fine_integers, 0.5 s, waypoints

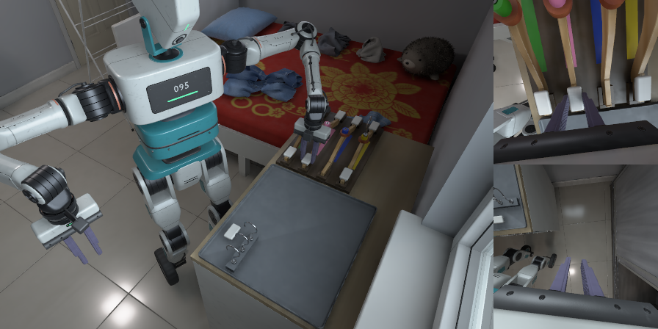R 397 -404 1029, 0 0 -100, 17 -99 0, 26. L 295 421 836, 0 0 -100, 91 41 0, 33. Base. Camera 988 -308 1772, -60 38 -70, 55 84 -2
39739,-40389,102850,-31276,-2694,20,2609,29504,42088,83564,-17052,-26355,-31,3269,0,0,0

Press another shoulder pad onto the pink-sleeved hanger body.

39768,-40365,102831,-31278,-2693,30,2609,29509,42105,82209,-17056,-26372,-8,0,1,4,2
